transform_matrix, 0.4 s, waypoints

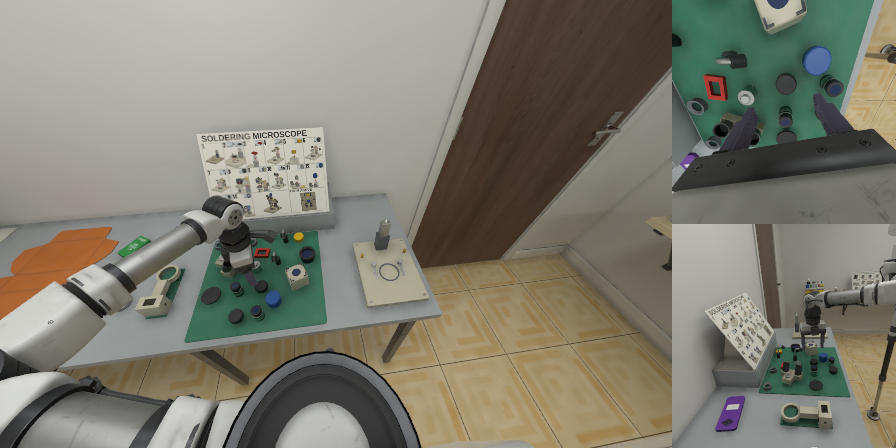R 639 186 119, 0 -1 -100, -97 -24 0, 78. Base. Camera 250 -10 677, 69 -9 -72, -13 -99 0
matrix: 0.237 -0.972 -0.001 0.639 -0.972 -0.237 -0.006 0.186 0.006 0.002 -1.000 0.119; gripper: 0.078
base: 0.000 0.000 0.000

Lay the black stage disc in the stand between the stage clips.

matrix: 0.402 -0.916 0.000 0.631 -0.916 -0.402 -0.002 0.316 0.002 0.001 -1.000 0.119
